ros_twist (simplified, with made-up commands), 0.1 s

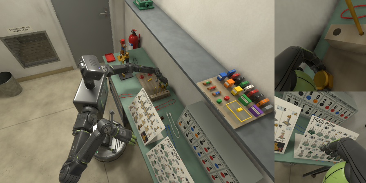R 305 -314 1205, -1 0 -100, 100 1 -1, 96, tips 15 -12 123, 21 106 124, 4 106 125, -13 107 122, -28 104 102. L 640 431 849, -1 1 -100, -98 19 1, 35, tips 15 -20 125, 24 -71 125, 7 -71 125, -10 -41 66, -22 -39 59. Base. Camera 359 -625 2114, 0 60 -80, 100 6 4

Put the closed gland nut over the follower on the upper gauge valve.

right_twist: {linear: {x: 0.000, y: 0.000, z: 0.000}, angular: {x: 0.00, y: 0.00, z: 0.00}}
right_gripper: {position: 0.096}
right_thumb: {thumb_x: 0.000, thumb_y: 0.000, thumb_z: 0.000}
right_index: {index_x: 0.000, index_y: 0.000, index_z: 0.000}
right_middle: {middle_x: 0.000, middle_y: 0.000, middle_z: 0.000}
right_ring: {ring_x: 0.000, ring_y: 0.000, ring_z: 0.000}
right_little: {little_x: 0.000, little_y: 0.000, little_z: 0.000}
left_twist: {linear: {x: -0.002, y: 0.006, z: 0.007}, angular: {x: 0.00, y: 0.00, z: 0.00}}
left_gripper: {position: 0.018}
left_thumb: {thumb_x: 0.010, thumb_y: -0.041, thumb_z: -0.011}
left_index: {index_x: 0.000, index_y: 0.025, index_z: -0.011}
left_middle: {middle_x: -0.001, middle_y: 0.022, middle_z: -0.012}
left_ring: {ring_x: 0.000, ring_y: 0.000, ring_z: 0.000}
left_little: {little_x: 0.000, little_y: 0.000, little_z: 0.000}
cmd_vel: {linear: {x: 0.000, y: 0.000}, angular: {z: 0.00}}
